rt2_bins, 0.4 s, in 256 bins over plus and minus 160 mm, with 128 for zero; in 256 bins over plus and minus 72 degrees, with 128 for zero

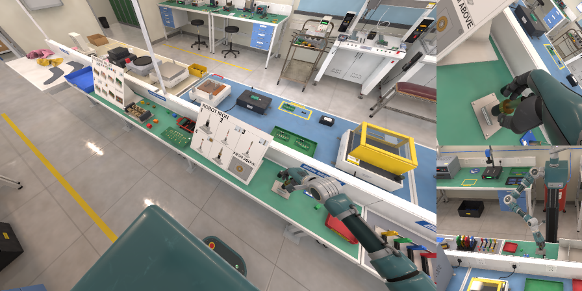R 523 -83 92, -1 1 -100, 81 59 0, 32, tips 15 24 125, 24 70 126, 6 70 125, -10 40 66, -21 39 59. Base. Camera 115 36 756, 49 34 -80, 56 -83 0

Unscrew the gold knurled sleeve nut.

0 129 127 129 128 128 46 172 128 128 128 128 128 128 128 128 128 128 128 128 128 128 128 128 128 128
